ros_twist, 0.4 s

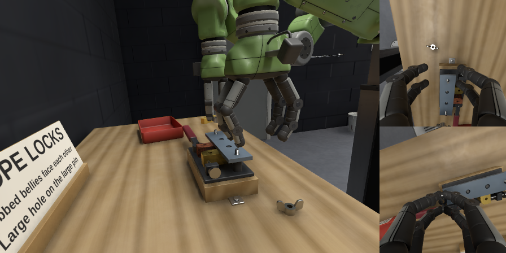R 464 -71 978, 0 0 -100, 29 96 0, 0, tips 18 -7 145, 18 6 146, -18 7 146, -18 -6 146. L 464 133 988, 0 0 -100, 100 -3 0, 57, tips 19 36 147, 18 -37 146, -18 -37 146, -18 36 147. Base. Camera 633 440 1100, -18 -95 -27, -98 21 -7

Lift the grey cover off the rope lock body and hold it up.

right_twist: {linear: {x: -0.101, y: -0.189, z: -0.010}, angular: {x: 0.00, y: 0.00, z: 0.00}}
right_gripper: {position: 0.000}
right_thumb: {thumb_x: 0.000, thumb_y: 0.000, thumb_z: 0.000}
right_index: {index_x: 0.000, index_y: 0.000, index_z: 0.000}
right_middle: {middle_x: 0.000, middle_y: 0.000, middle_z: 0.000}
right_ring: {ring_x: 0.000, ring_y: 0.000, ring_z: 0.000}
left_twist: {linear: {x: 0.021, y: -0.208, z: -0.002}, angular: {x: 0.00, y: 0.00, z: 0.00}}
left_gripper: {position: 0.057}
left_thumb: {thumb_x: 0.000, thumb_y: 0.000, thumb_z: 0.000}
left_index: {index_x: 0.000, index_y: 0.000, index_z: 0.000}
left_middle: {middle_x: 0.000, middle_y: 0.000, middle_z: 0.000}
left_ring: {ring_x: 0.000, ring_y: 0.000, ring_z: 0.000}
cmd_vel: {linear: {x: 0.000, y: 0.000}, angular: {z: 0.000}}
